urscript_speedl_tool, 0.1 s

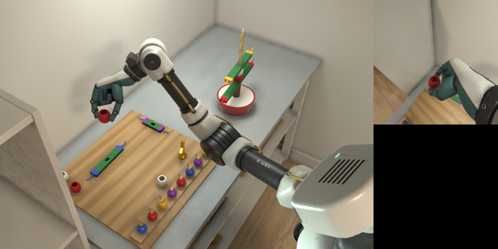R -236 738 787, -19 79 -58, -96 -2 29, 18, tips 15 23 124, 15 69 125, 7 45 63, -10 43 56, -22 42 51. Base. Camera 1074, 0 70 71, 100 0 0

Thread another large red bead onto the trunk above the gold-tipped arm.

speedl(in_tool([0.079, 0.038, -0.195, -0.02, 0.00, 0.11]), a=5)
rq_move(247)
set_thumb([0.000, 0.000, 0.000])
set_index([0.000, 0.000, 0.000])
set_middle([0.000, 0.000, 0.000])
set_ring([0.000, 0.000, 0.000])
set_little([0.000, 0.000, 0.000])
set_base([0.000, 0.000, 0.00])
